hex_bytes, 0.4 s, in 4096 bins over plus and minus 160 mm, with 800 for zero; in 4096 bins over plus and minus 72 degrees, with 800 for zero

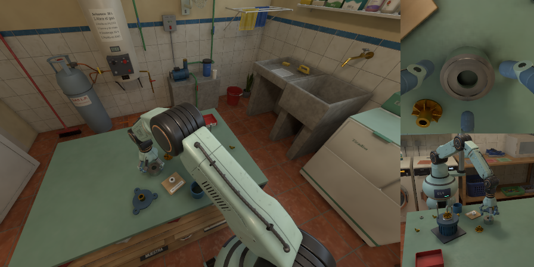R -257 698 442, 0 100 0, -93 0 36, 83, tips 0 -50 146, 42 25 147, -42 25 146. Base. Camera 1573, 0 71 70, 100 0 0

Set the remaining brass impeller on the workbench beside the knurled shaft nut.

7307522D880080080064B800814801800800800800800800800800800
